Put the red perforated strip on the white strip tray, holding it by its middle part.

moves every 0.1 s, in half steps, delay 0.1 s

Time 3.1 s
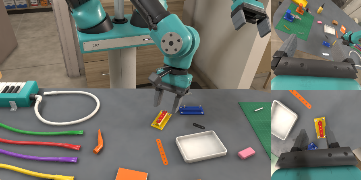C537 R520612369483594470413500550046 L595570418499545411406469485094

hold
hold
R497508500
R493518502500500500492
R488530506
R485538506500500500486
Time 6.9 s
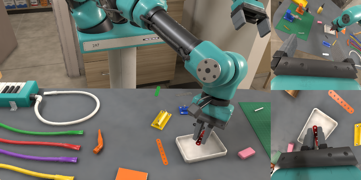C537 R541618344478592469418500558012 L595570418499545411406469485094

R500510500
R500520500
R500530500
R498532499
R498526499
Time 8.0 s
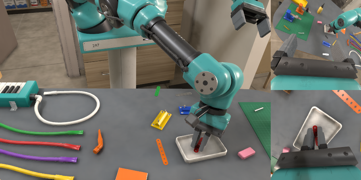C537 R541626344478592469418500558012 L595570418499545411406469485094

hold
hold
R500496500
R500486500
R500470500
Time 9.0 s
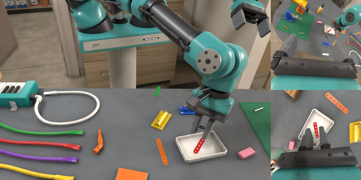C537 R540611346478592468418500558020 L595570418499545411406469485094

R472452542
R474470536
R479482530
R487490520
R493496512
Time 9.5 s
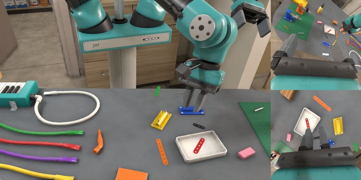C537 R534599355478592468418500557020 L595570418499545411406469485094

hold
hold
hold
hold
hold
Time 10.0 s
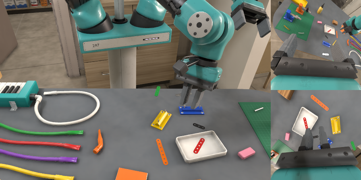C537 R533599357478592469418500558020 L595570418499545411406469485094

hold
hold
hold
hold
hold
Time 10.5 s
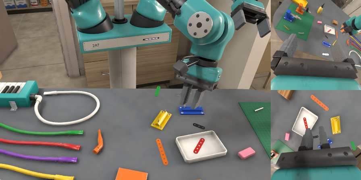C537 R533599357478592469418500558020 L595570418499545411406469485094

done
